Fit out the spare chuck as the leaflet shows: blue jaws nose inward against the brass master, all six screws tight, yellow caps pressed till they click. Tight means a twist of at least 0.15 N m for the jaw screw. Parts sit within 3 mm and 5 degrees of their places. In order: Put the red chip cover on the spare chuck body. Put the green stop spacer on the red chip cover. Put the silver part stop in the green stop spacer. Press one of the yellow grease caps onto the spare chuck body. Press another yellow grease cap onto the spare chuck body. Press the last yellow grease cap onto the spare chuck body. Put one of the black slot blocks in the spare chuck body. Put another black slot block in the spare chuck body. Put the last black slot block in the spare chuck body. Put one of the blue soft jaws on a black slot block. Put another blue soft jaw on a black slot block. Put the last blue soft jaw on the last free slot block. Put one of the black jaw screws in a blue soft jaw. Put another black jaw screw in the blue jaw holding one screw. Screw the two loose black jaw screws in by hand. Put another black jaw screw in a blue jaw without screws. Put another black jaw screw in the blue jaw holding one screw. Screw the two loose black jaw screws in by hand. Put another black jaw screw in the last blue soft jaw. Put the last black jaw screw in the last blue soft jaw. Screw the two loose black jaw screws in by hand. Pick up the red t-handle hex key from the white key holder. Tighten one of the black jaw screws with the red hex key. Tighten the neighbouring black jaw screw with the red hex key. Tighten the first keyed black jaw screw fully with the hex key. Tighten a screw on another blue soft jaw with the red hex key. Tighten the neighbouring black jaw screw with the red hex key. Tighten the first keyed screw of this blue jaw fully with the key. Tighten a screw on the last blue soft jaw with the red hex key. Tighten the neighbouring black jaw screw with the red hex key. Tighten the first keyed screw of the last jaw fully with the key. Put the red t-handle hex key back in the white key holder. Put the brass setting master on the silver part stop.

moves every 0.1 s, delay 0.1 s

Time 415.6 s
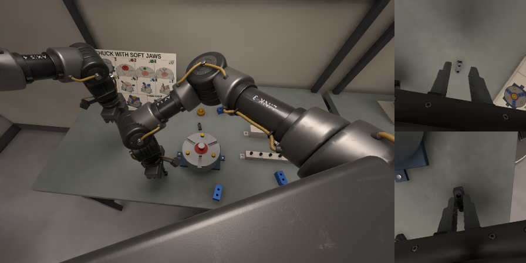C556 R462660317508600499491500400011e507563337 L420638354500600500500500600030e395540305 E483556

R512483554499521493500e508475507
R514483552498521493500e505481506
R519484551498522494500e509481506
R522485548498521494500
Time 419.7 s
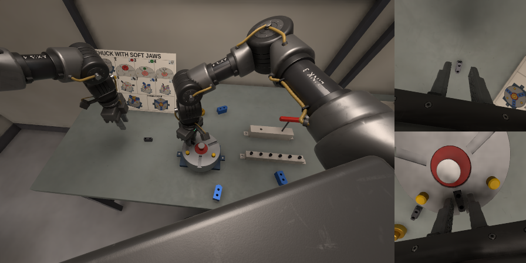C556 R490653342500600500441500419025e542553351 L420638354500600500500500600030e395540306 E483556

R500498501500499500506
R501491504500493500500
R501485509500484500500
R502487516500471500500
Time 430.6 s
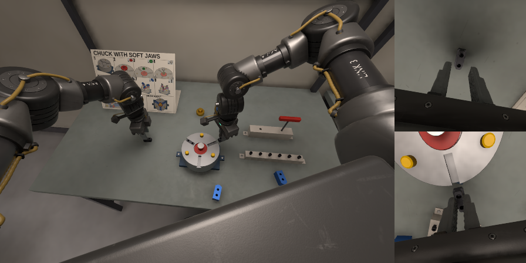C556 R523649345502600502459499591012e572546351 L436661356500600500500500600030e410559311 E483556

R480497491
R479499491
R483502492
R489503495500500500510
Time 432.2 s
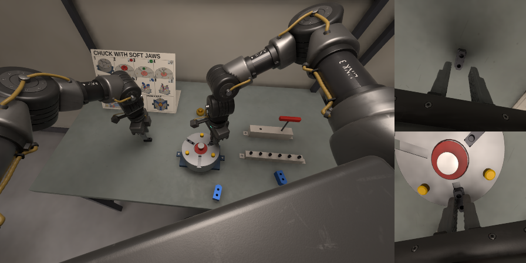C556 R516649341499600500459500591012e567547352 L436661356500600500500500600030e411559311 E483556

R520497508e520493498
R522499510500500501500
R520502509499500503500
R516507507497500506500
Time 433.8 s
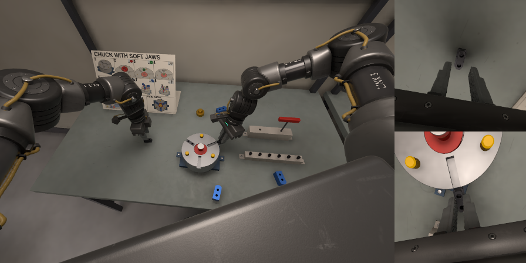C556 R524655345477597490459500591012e591554346 L436663356500600500500500600030e411560311 E483556

R500501499
R500502499501500499500
R499500499502500496500
R497498499504500492500
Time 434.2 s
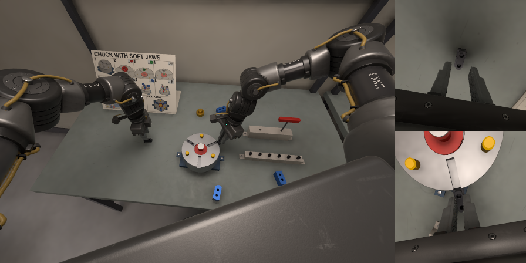C556 R523655344480598491459500591012e589554347 L436663356500600500500500600030e411560311 E483556

R496498499505500490500
R496498499505500489500
R497497498504500490500
R497498499504500491500
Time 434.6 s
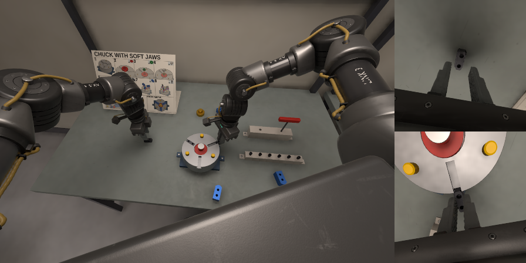C556 R522654344494600498459500591012e577551350 L436663356500600500500500600030e411560311 E483556

R498499499503500494500
hold
R500499500
hold
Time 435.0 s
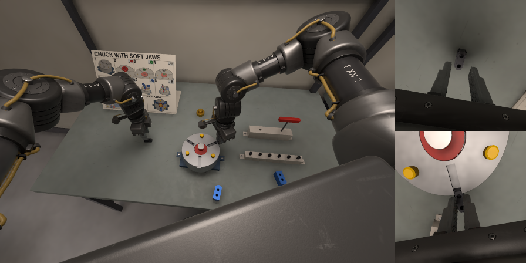C556 R522654344500600501459499591012e572551351 L436663356500600500500500600030e411560311 E483556

R499500499
R493500496
R486499493
R482499492
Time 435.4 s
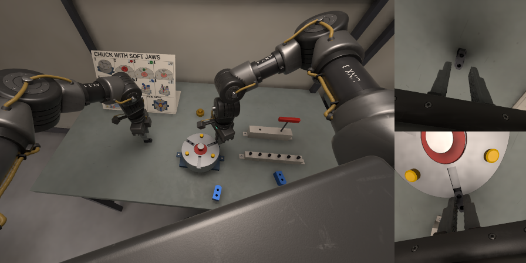C556 R519654343500600501459499591012e569551351 L436663356500600500500500600030e411560311 E483556

R482499492
R485499493
R489499495
R494499497
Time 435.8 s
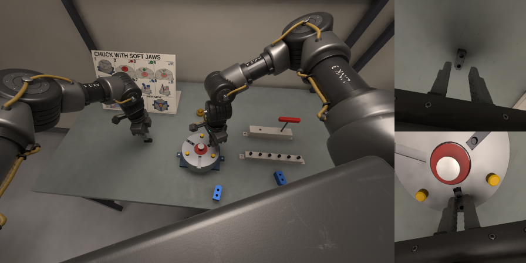C556 R513654340500600501459499591012e563552352 L436663356500600500500500600030e411560311 E483556

hold
hold
R500500500500500500514
hold
hold
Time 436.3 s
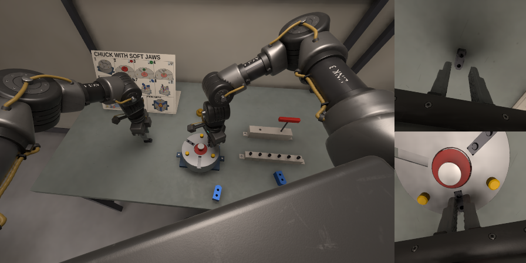C556 R512654340500600501459499591019e562552352 L436663356500600500500500600030e411560311 E483556

hold
R502498499500501500520
R509490495500507500500
R520483490500515500500
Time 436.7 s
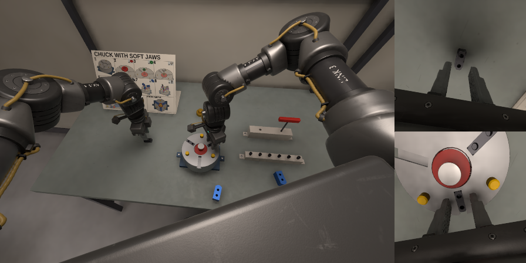C556 R513653339500600501460499592045e564551352 L436663356500600500500500600030e411560311 E483556

R538486482500527500500e536489496 Le500500500
R553493476499538500500e548495492
R560500472499543500500e555503488
R561504472500544500500e557507484
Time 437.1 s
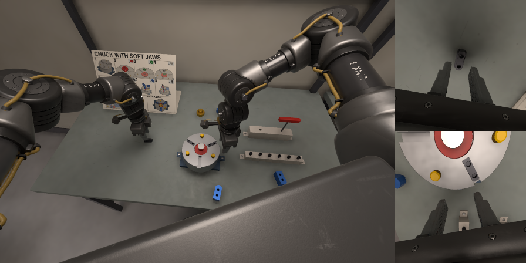C556 R530648331500600500503500600046e583549349 L436663356500600500500500600030e411560311 E483556

R560507471500544500500e560510479
R558508472500544500500e563513472
R559509472499544500500e570517460
R559510473499543500500e571515450
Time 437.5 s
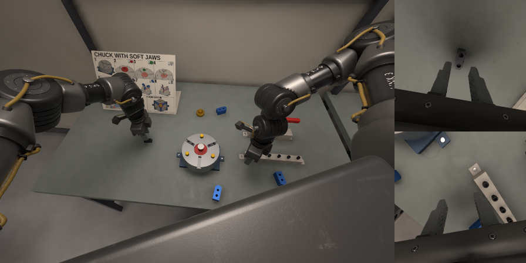C556 R556651319499600501563500577046e610554336 L436663356500600500500500600030e411560311 E483556

R560511474500544500500e570513437
R557513476500542499500e563510433
R543514483500531499500
R527515489500519499500
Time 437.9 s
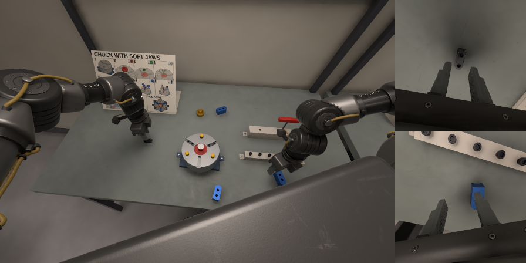C556 R580656309500600500596500526046e635558311 L436663357500600500500500600030e410560311 E483556

R512510496500509500500
R503504499
hold
hold
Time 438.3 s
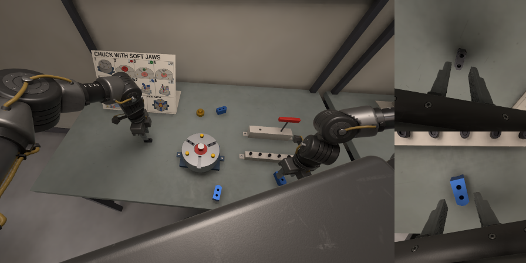C556 R585660307500600500599500514046e639559306 L436663356500600500500500600030e411560311 E483556

hold
hold
L499508499
L498517499
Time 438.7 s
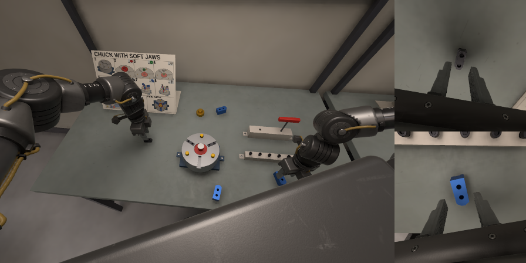C556 R585660307500600500599500514046e638559306 L436663357500600500500500600030e411561311 E483556

L499520499
L499516500501500500469
L499509500
L499503500
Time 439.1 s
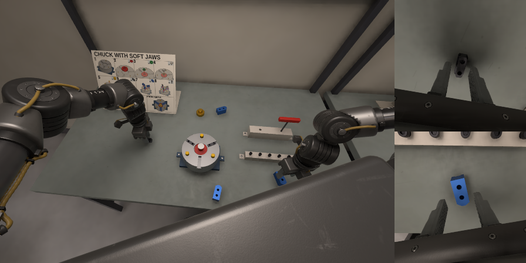C556 R585660307500600500599500514046e638559306 L436670356500600500500500600025e412566310 E483556

hold
hold
hold
L501498499500501500500
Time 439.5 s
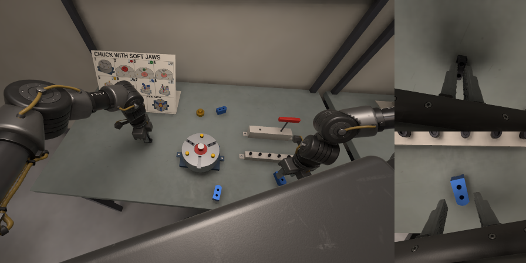C556 R585660307500600500599500514046e638559306 L436670356500600500500500600012e412566310 E483556

L506489492500506500500
L514480483500512501500
L525477469500523503500
L534480457501532505500e505472504
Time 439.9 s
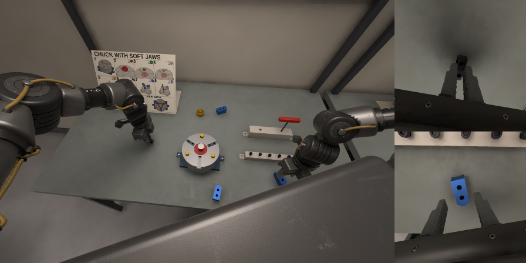C556 R585660307500600500599500514046e639559306 L442664349498600501519499598012e410559310 E483556

L539482453502535505500e514474506
L540482452502537505500e520475505
L540482453502536505500
L541483453503536504500
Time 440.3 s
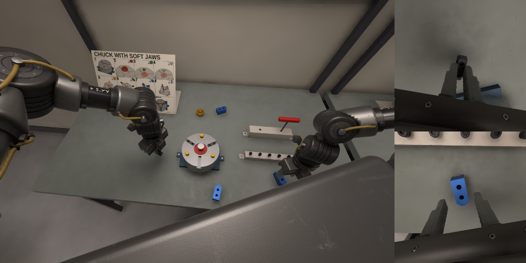C556 R585660307500600500599500514046e638559306 L458656329492599508566499575012e417548313 E483556

L543484454503537504500e533495504
L545485456504537503500
L550489462505536502500e545507502
L555493469505537502500e550511500
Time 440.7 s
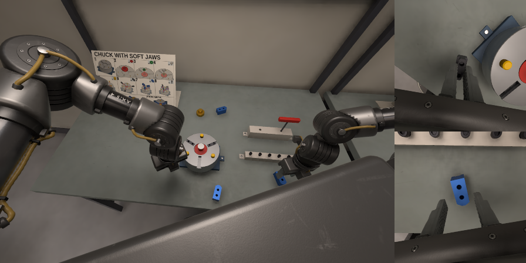C556 R585660307500600500599500514046e638559306 L478650311495598518596499529012e434547314 E483556

L554502478504533501500e548511497
L549510487504527500500e540515496
L530514498503516500500e520520497
L510513506e501520499
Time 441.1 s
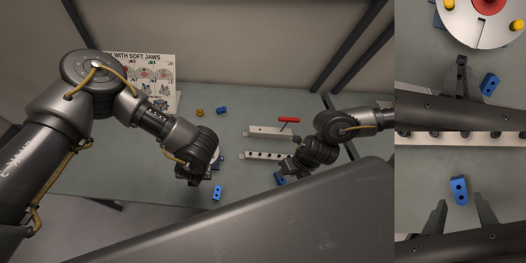C556 R584660307499600500599501514046e638559306 L497653305502597524600501491012e450554312 E483556

L500508507500501499500e493513500
L498503503
hold
L500500499
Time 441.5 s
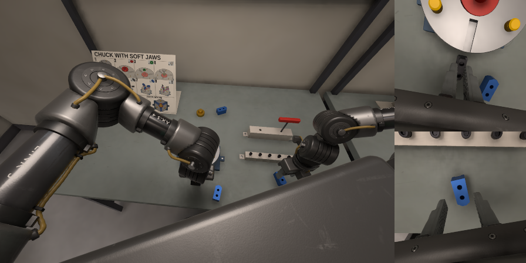C556 R585660307500600500599500514046e639559306 L497656306503597524599500490012e449558312 E483556

hold
hold
Re502504498 L500499502
L501498505
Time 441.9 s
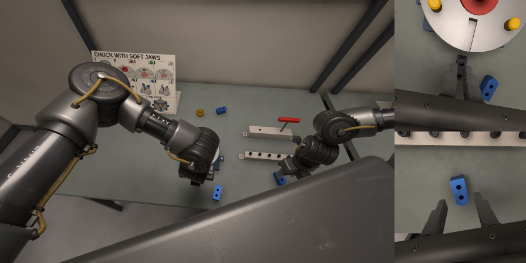C556 R585659307500600500599500515046e639559306 L497655306503597524599500490012e448557312 E483556

L502498506501499500500
L502498505
L501499502
hold
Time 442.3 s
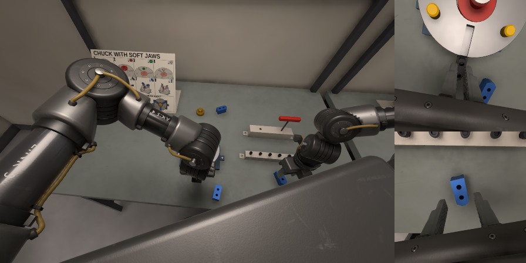C556 R585658307500600500599500514046e638558306 L498653308502597525600500491012e448556312 E483556

L499501501
L500502501499500500500
L500501501495500500500
L500499502492500501500
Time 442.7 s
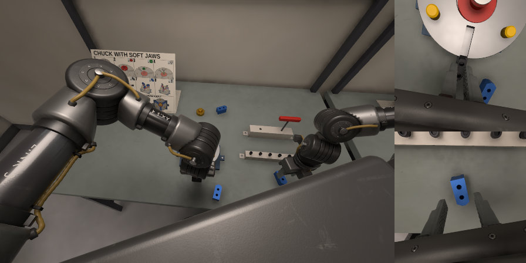C556 R585658307500600500599500514046e639558306 L498654309502597522600500491012e448556313 E483556

L500498503489500501500
L500497503489500501500
L500497503489500501500
L500498503490500501500
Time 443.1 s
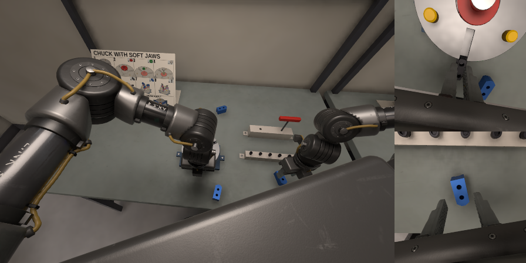C556 R585658307500600500599500514046e639558306 L498653310500600506600500491012e445556313 E483556

L500499502494500500500
hold
hold
hold
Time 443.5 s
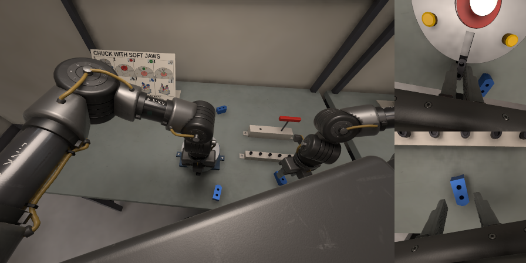C556 R585658307500600500599500514046e639558306 L498653311500600501600500491012e444556313 E483556

L501499507
L502499515
L502500520
L501500520
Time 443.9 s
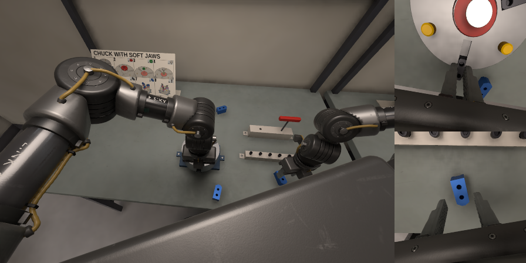C556 R585658307500600500599500514046e639558306 L499653316500600501600500491012e445556313 E483556

L501500516
L501500511
L500499506
L500499502
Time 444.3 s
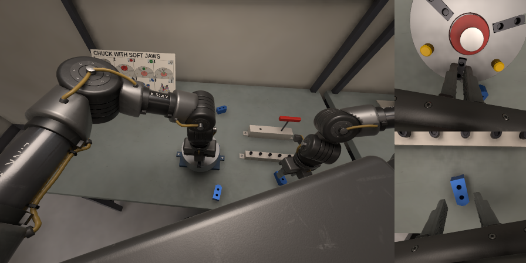C556 R585658307500600500599500514046e639558306 L499653321500600501600500491012e446555313 E483556

hold
L500500500
R500502500 L500500500500500500514
R501512500
R501522501500500499500
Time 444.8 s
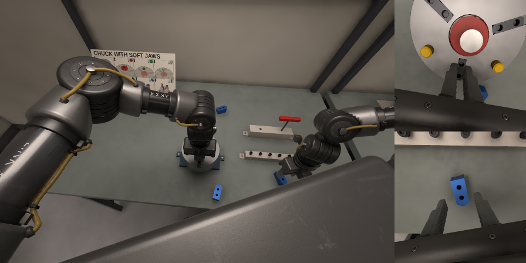C556 R585661307500600500599500514046e638559306 L499653321500600501600500491013e446555313 E483556

R501524501
R500520500500500500460e498511502
R500511499500500500460
R500503499501500500460
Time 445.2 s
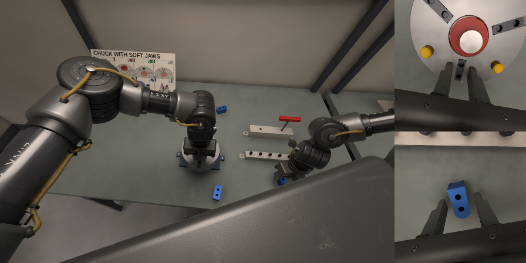C556 R585669307500600500599500515046e636563308 L499653321500600501600500491026e446555313 E483556

hold
R500499500500500500469
hold
R498498501500501500500
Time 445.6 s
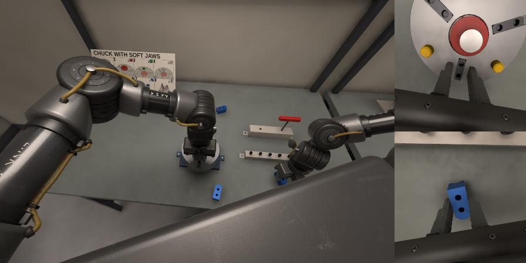C556 R585669307500600500599500515025e636563308 L499652321500600501600500491026e446555313 E483556

R493489503500504500500
R484480506500508500500 L498498499500500500540
R469478513500515500500 L493490496500500500540
R456479520500522500500 L484482492500500500540
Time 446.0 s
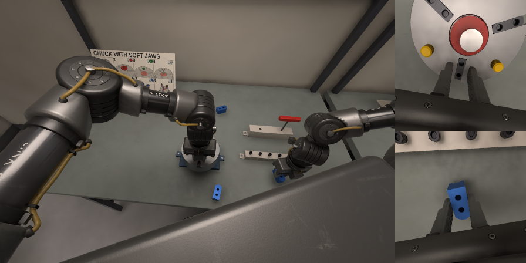C556 R578662310500600501600500502025e631562315 L498651321500600501600500491035e444554314 E483556

R449480523500525499500 L468483484500500500534
R448480523499526499500 L454487476
R447480523500527500500 L447489471
R448481522500527500500e444484538 L447489470499500500500e451487496
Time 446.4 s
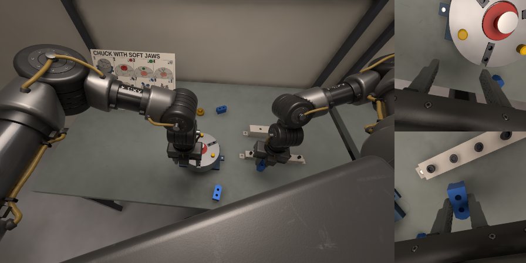C556 R557654320500600500594500465025e610560336 L482645311500600501600500491069e427549313 E483556

R449482522500527500500e444482532 L448490469
R449482523500527500500e447483526 L448490470
R448483523500527500500e450483521 L449490471
R448484523500527500500 L451490473
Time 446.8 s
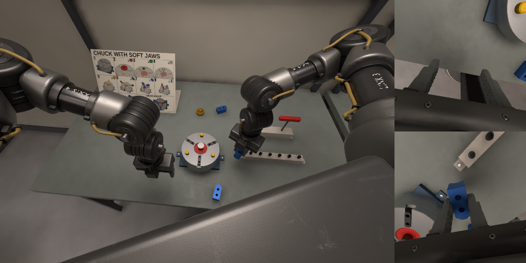C556 R535646330501600500573499431025e586553348 L460640299500600501600500491069e406544310 E483556

R448486523501526501500e449477512 L461492477
R452490521501524501500 L473495484
R465498516500518500500 L486498492
R479506510500512500500
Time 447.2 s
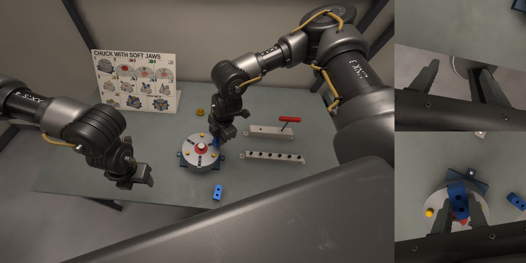C556 R516643339501600500546500411025e568547352 L448638292501600501600499491069e395542306 E483556

R491506506 L501499500
hold
hold
hold
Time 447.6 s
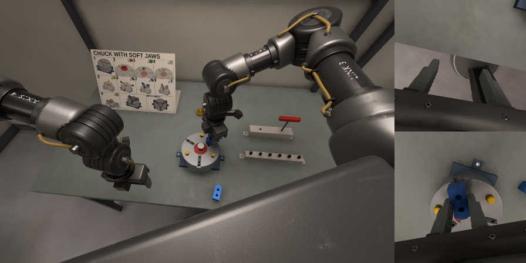C556 R513645340500600500541500409025e565549352 L447638292500600500600500491069e394542305 E483556

hold
hold
R500506500
R499512499499501500500
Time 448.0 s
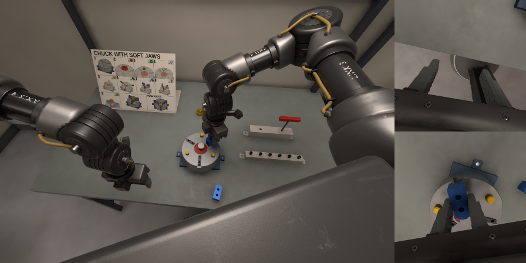C556 R513645340501600500542500409025e565549352 L447638292500600500600500491069e395542305 E483556

R499512499 L500500500
R499508499
R500504500
R500501500
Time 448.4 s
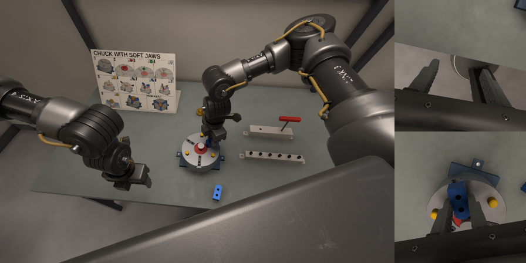C556 R513649340501600500541499409025e565552352 L447638292500600500600500491069e395542305 E483556

hold
hold
R500501500500500500514
hold
hold
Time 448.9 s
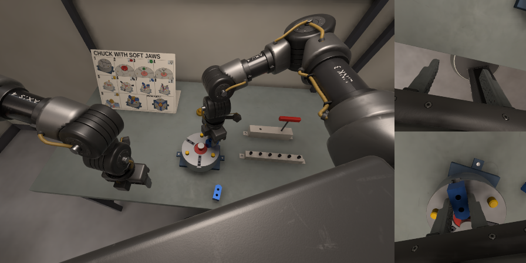C556 R512649340501600500541499409032e564552352 L447638292500600500600500491069e395542306 E483556

hold
R500498499500500500506
R501486494500497500500
R501475486500493501500
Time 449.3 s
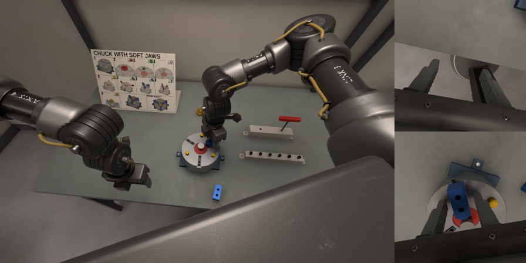C556 R513647339501600499542499409045e565551352 L447638292500600500600500491069e395542305 E483556

R503481466501483501500e494485500
R505496445500473500500
R506510436500468499500
R505519436500468500500e455519500
